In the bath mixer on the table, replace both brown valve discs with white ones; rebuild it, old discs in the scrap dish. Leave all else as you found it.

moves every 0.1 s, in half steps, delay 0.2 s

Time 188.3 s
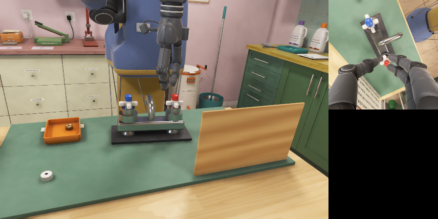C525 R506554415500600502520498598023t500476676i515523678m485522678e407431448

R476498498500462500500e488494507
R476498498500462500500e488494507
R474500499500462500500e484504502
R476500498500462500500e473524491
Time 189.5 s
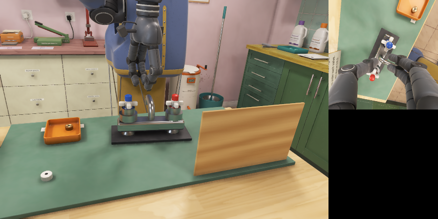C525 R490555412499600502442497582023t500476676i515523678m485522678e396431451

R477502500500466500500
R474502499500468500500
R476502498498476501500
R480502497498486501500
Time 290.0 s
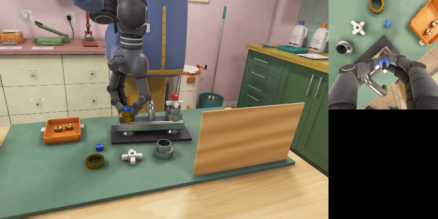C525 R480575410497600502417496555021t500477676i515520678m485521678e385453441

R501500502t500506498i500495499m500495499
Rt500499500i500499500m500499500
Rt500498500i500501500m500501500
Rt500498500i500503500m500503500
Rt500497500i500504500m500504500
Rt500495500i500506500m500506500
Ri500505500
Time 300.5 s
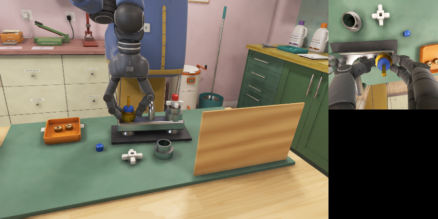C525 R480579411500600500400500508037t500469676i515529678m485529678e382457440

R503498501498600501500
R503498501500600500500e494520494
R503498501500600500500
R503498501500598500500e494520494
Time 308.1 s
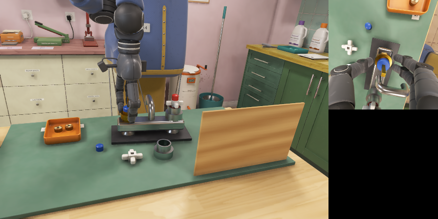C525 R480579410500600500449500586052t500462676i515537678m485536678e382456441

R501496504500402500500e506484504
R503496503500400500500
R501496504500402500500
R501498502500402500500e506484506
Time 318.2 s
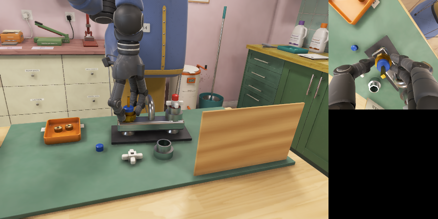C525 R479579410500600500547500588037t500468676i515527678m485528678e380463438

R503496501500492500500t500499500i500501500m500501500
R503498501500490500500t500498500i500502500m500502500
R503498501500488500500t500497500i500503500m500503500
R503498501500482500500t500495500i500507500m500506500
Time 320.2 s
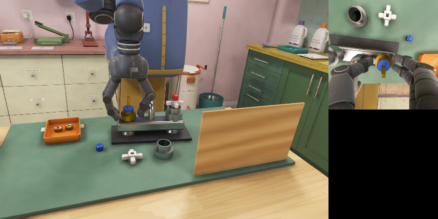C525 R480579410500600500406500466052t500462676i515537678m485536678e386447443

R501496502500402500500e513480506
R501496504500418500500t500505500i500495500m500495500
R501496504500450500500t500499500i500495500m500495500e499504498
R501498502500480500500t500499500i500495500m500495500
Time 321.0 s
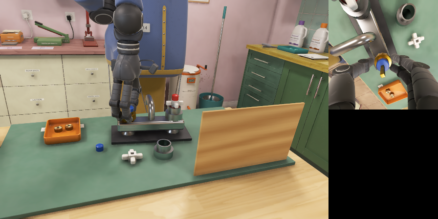C525 R480579410500600500474500403042t500464677i515528679m485529678e388442446

R501498502500598500500t500517495i500487496m500487497
R501498502500598500500t500518494i500486495m500486496e490524491
R501498502500598500500
R503498503499598503500i500486496
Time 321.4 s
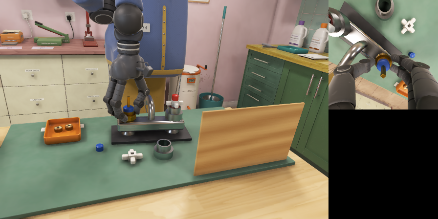C525 R480579410501600500427500432038t500468676i515528678m485528678e386447444

R501498502499598503500
R501498502500598500500e491522493
R501496504500600500500
R501498504500600500500
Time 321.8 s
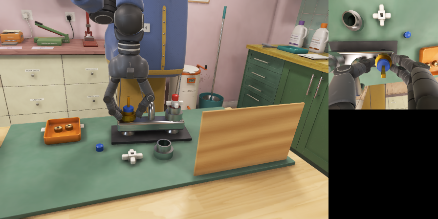C525 R480579410500600500400500506037t500468676i515528678m485528678e383452442

R503498503500598500500e491522493
R501498504498598501500
R503498503498598501500
R503498503500598500500e493524492
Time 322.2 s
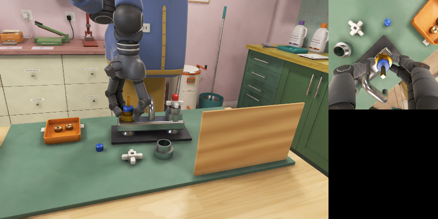C525 R480579410501600500424500565037t500468676i515528678m485528678e382456441

R503498501500598500500
R503498501500598500500e495520493
R503498503500598500500
R503496503500592500500
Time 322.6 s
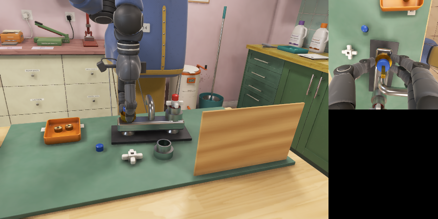C525 R480579410500600500486500599037t500468676i515528678m485528678e381460440

R503498501500560500500
hold
hold
hold
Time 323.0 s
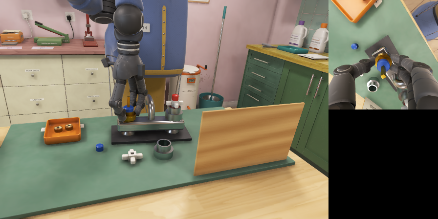C525 R479579410500600500546500589037t500468676i515528678m485528678e380463438

R503496501500496500500t500509498i500493498m500493498
R503496501500494500500t500500501i500499500m500499500e501496502
R503498503500492500500t500499500i500501500m500501500
R503498503500490500500t500498500i500502500m500502500
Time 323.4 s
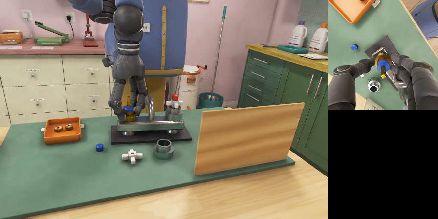C525 R479579410500600500545500589038t500468676i515529678m485528678e380463438

R503498501500488500500t500497499i500504500m500504500
R503498501500480500500t500496500i500507500m500507500
R501498504500450500500t500496500
R499496504500420500500t500499500e501488504
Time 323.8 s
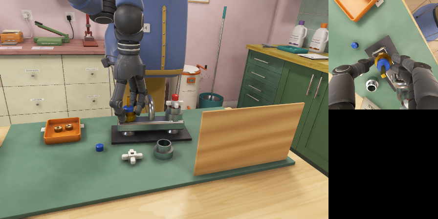C525 R480579410500600500536500593047t500463676i515533678m485533678e380462439

R501496502500404500500i500501500
R503496501500400500500e504484505
R501498502500400500500
R501498504500400500500e504484505
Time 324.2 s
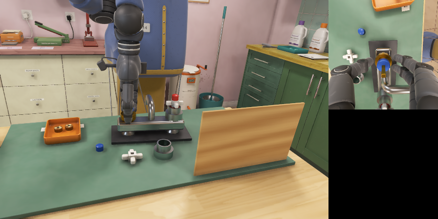C525 R480579410500600500481500598052t500462676i515537678m485536678e381460439

R501496504500400500500
R501496502500400500500
R503498501500400500500e506482506
R501498502500402500500
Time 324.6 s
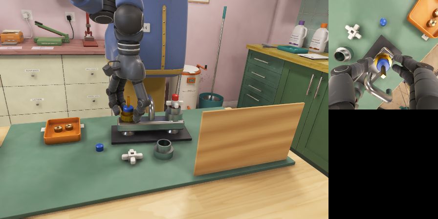C525 R480579410500600500420500560052t500462676i515537678m485536678e382456440

R501496504500402500500
R501496504500400500500e505484507
R501496502500400500500t500504500i500495500m500495500
R501496502500400500500e506482506
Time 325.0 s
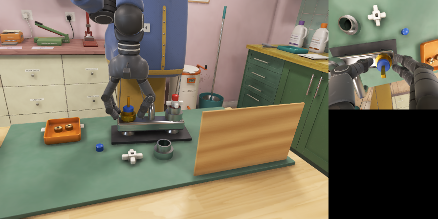C525 R480579410500600500400500491052t500462676i515537678m485536678e384452442

R501498502500414500500t500504500i500495500
R503498501500446500500t500504500i500495500m500495500e497502499
R501498504500478500500t500499500i500495500e489518493
Ri500495500m500500501e486526490
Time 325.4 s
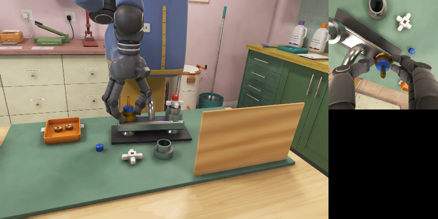C525 R480579410500600500427500432043t500466676i515531678m485532678e386447443

R501498502500518500500t500501500i500499500m500499500
R501498504500556500500t500507499i500498499m500497499
R501496504500586500500t500511498i500495498m500493498
R501498504500598500500t500511498i500493498m500493498
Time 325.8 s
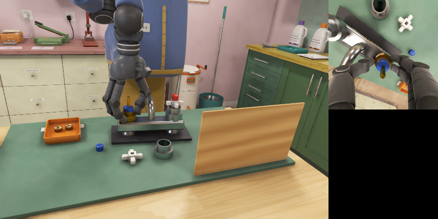C525 R480579410500600500424500435042t500465676i515529678m485530678e384451442

R501498502500598500500i500492498m500492498
R501496502498598501500e494520494
R501498504498584501500t500510497
R501498504500548500500
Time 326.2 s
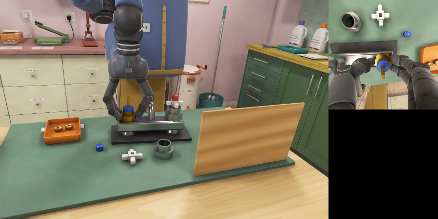C525 R480579410501600500400501501039t500467677i515528678m485529678e382456441

hold
hold
R501496504501508502500
R501496504501518502500t500515496i500488497m500489497
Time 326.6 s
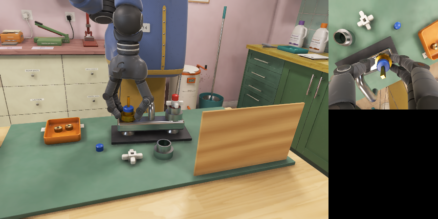C525 R480579410501600500405501530039t500468676i515528678m485529678e381458440

R503498503500524500500t500519494i500485496m500486496
R501496504498524501500t500520494
R501496504498524501500m500485496
R501498504500524500500e499504498
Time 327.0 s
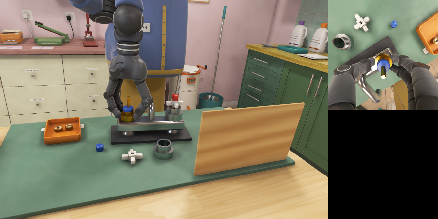C525 R480579410500600500410500543038t500468676i515528678m485529678e381459440

R501498504500524500500
R501496504500524500500
R501496504500524500500
R503498503500524500500
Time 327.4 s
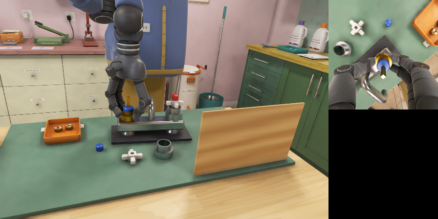C525 R480579410500600499419501559037t500468676i515528678m485529678e380459440

R503498503501526502500
R503496503501526502500
R503496503500520500500
R501496504500512500500
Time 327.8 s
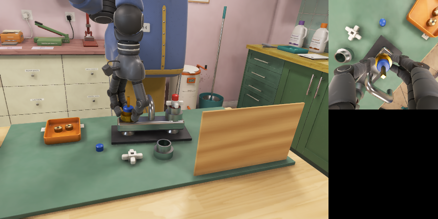C525 R480579410500600500429500570037t500468676i515528678m485529678e381460439

R501496504500510500500
R503498503500510500500
R503498503500510500500
R503496503500510500500
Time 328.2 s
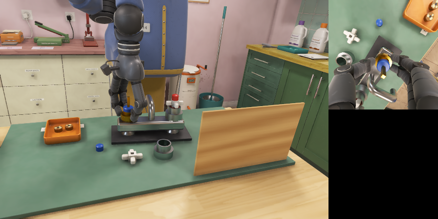C525 R480579410500600500435500576037t500468676i515528678m485529678e380461439

R503496503500512500500
R503498503500512500500
R503498503500510500500e498500501
R503496503500510500500
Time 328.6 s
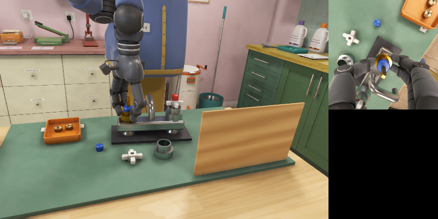C525 R480579410500600500440500580037t500468676i515528678m485529678e380461439

R503496503500510500500
R503498503500512500500
R501498502500500500500
hold
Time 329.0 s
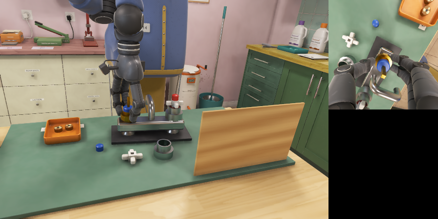C525 R480579410500600500444500583037t500468676i515528678m485529678e380461439

hold
hold
hold
R501498504500510500500
R501498504500514500500
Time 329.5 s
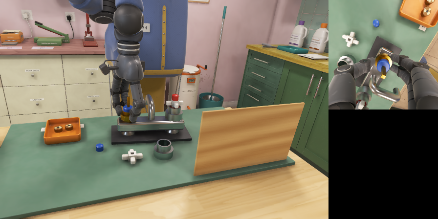C525 R479579410500600500442500581037t500468676i515528678m485529678e380461439

hold
hold
Rt500515496i500489497m500488497
Rt500505499i500496499m500496499
Rt500499500i500501500m500501500
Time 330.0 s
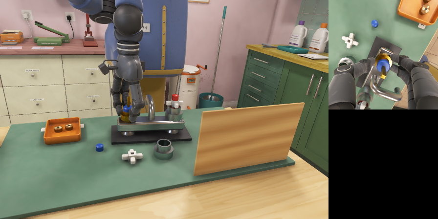C525 R479579410500600500445500584038t500468676i515528678m485529678e380461439

Rt500498500i500502500m500502500
R503498501500506500500t500497500i500504500m500503500
Rt500497500i500504500m500504500
Rt500495500i500508500m500505500
Rt500498500i500506500m500504500
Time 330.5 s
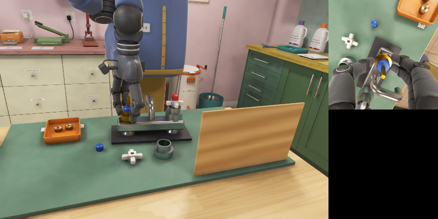C525 R479579410500600500447500585043t500465677i515530678m485531678e380461439

Ri500503500
hold
R501494504
R501484504
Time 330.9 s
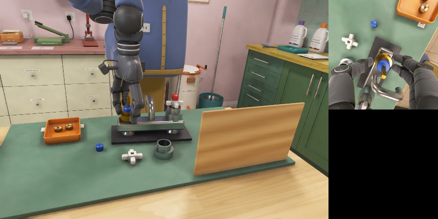C525 R480579410500600500448500585052t500462677i515537678m485536678e380461439

R501468502t500503500i500497500m500497500
R501440502i500497499m500497499
R504416501501498502500i500497500m500498500e501454521
R513410495501490502500t500503500i500498500m500498500e521426529
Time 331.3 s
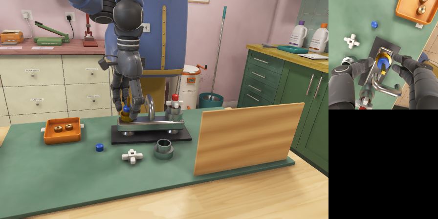C525 R479575410500600500448500585049t500463677i515535678m485535678e380460440

R523422487501484502500t500501500i500499500m500499500e535424526
R533450475501484502500e545456507
R545482465503484501500t500499500e555488486
R558520453503480501500e570510470
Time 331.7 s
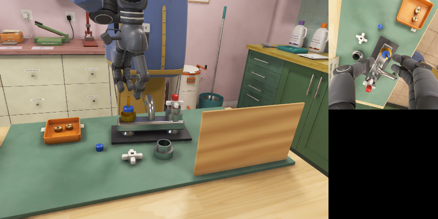C525 R483558408500600500441500581045t500466677i515533678m485533678e383446445

R566544446501476502500
R568562447501474502500
R563570451500472500500
R557572458498476501500
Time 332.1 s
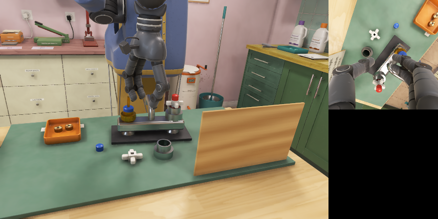C525 R496565396498600503428497569045t500465677i515533678m485533678e403448438

R548564463498480501500
R537548474498486501500e544544475
R522530485
R509514497497498499500
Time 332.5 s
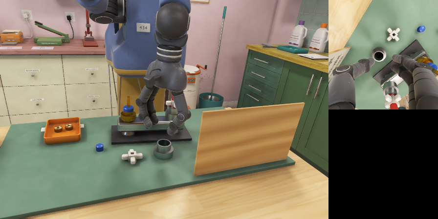C525 R507579387496600503418495557045t500465677i515533678m485533678e417456432

hold
R501498502
hold
hold
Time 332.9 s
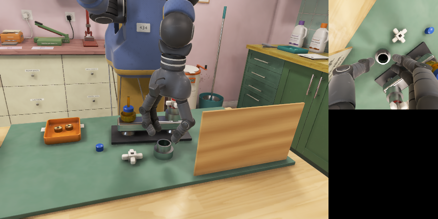C525 R508581387497600502418496557045t500465677i515533678m485533678e418458431

hold
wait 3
R501504504
R503514503500498500500
R503526503
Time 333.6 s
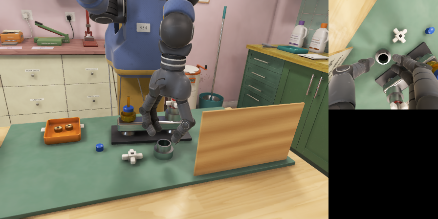C525 R508581386497600502418497557045t500465677i515533678m485533678e418458431

R501530504
R501526504
R501516502
R501508502
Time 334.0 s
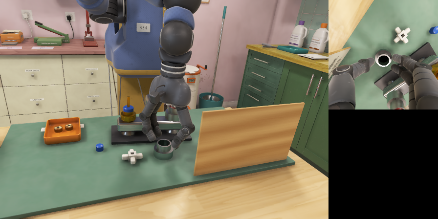C525 R508586387497600502417496556045t500465677i515533678m485533678e418461430

hold
R501498504
Rt500504500i500496500m500496500
Rt500505500i500495500m500495500
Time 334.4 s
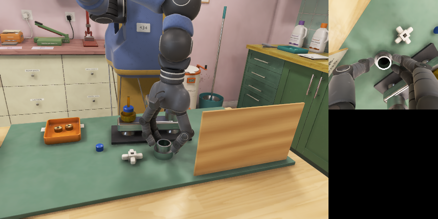C525 R508589387497600502417497556045t500465677i515533678m485533678e418463429

Rt500505500
Rt500505500i500495500m500495500
Rt500505500i500495500m500495500
Rt500499500i500495500m500500501
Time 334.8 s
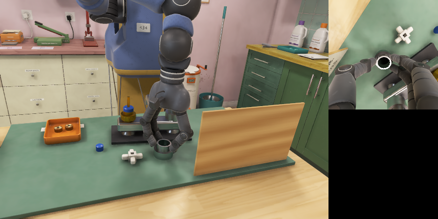C525 R508589387497600502417497556036t500470677i515528678m485528678e418463429

Rt500502499i500499499m500499499
Rt500507498i500497499m500495499
Rt500510497i500496498m500494498
Ri500495499
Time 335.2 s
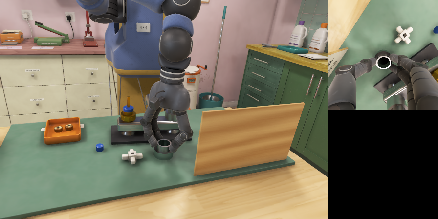C525 R508589387497600502417497556033t500471677i515526678m485527678e418463429

R501494502i500494498m500493498
R501486502t500508498
R499472504
R493452511t500509497
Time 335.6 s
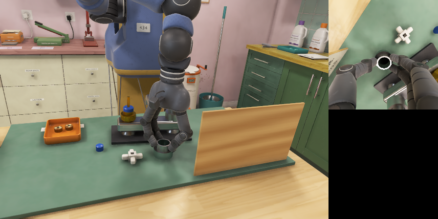C525 R508588387497600502417497556031t500473676i515526678m485527678e418462429

R483434519
R472422527i500493498m500492498e464454524
R460416536
R456416542t500510497i500492498m500491498
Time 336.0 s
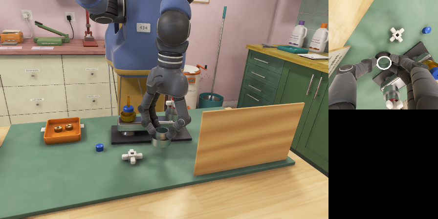C525 R505578389497600501417497556031t500473676i515526677m485527678e415458432

R453420545t500511497
R449422546
R447426547m500491497e442460538
R446436550e449444548
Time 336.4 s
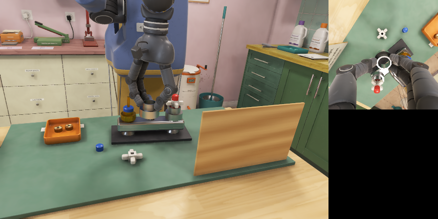C525 R494559399498600501417497556030t500473676i515526678m485527678e399445441

R448448549e454446549
R457472541e460472531
R470498530
R482516515
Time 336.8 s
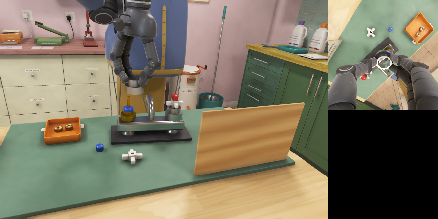C525 R484549407497600501417497556030t500473676i515525678m485526678e390436449

R494520506
R499512504
R502502506
hold
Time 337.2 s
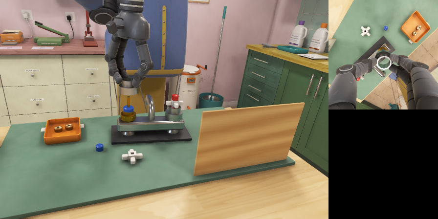C525 R480553410497600502417497556030t500473676i515525678m485526678e386437450

hold
hold
hold
R501506502
R501518502
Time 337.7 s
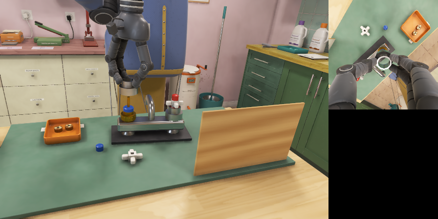C525 R480553410497600502417497556030t500473676i515525678m485526678e386437450

R501534502
R503546501
R501548504e502526482
R501542504e503522486
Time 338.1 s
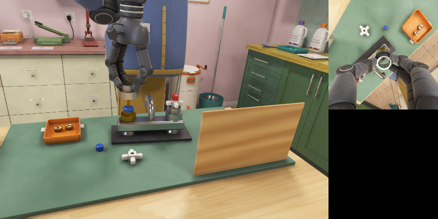C525 R480557410497600502417497556030t500473676i515525678m485526678e386439448

R501528504
R501518502
R501506502
hold
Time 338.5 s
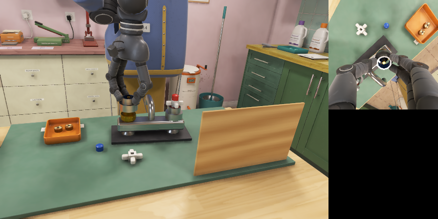C525 R480567410497600502417496556030t500473676i515525678m485526678e387444445

hold
R503498503
R503502503
R501506502
